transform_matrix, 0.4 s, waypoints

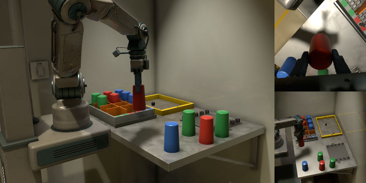R 311 -115 197, 0 -1 -100, 63 77 -1, 47. Base. Camera -288 -1002 413, 54 81 -21, 83 -56 -3
matrix: -0.775 0.632 -0.001 0.311 0.632 0.775 -0.007 -0.115 -0.004 -0.006 -1.000 0.197; gripper: 0.047
base: 0.000 0.000 0.000

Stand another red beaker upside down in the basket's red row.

matrix: -0.775 0.632 0.001 0.352 0.632 0.775 -0.002 0.047 -0.002 -0.001 -1.000 0.193; gripper: 0.045
